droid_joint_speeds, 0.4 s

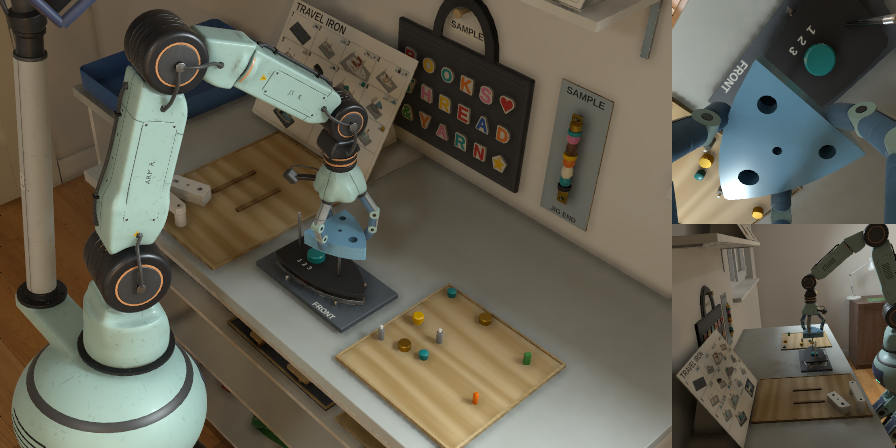R joints 13 3 118 2 51 -26, 363 -84 155, 0 -1 -100, 98 20 0, 82, tips 0 -52 146, 41 20 146, -45 23 147. Torso joints 245. Base. Camera -560 -1107 1261, 52 58 -62, 75 -66 0

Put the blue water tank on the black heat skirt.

[-0.01, 0.11, 0.09, 0.01, -0.20, 0.00, 0.52, 0.000, -0.002, 0.000, 0.001, 0.002, 0.002, 0.000, 0.000, 0.000, 0.000, 0.000, 0.000, 0.000]
